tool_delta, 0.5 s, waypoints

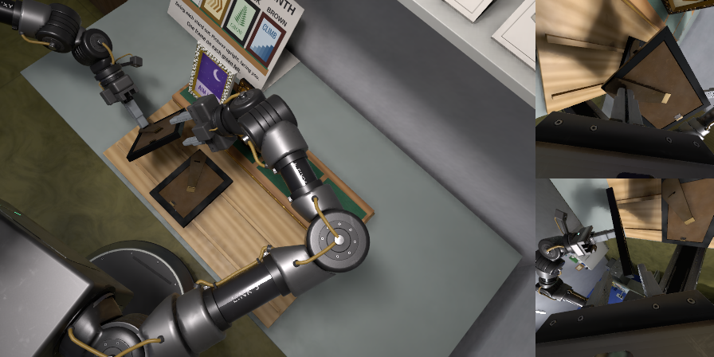R -126 843 403, -74 67 12, 47 63 -62, 46. L -250 971 484, 50 60 -62, 50 -79 -35, 2. Base. Camera 1108, 7 94 33, 100 -8 0

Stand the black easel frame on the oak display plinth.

R501503538501500500460 L499501500499500500498 B500500500
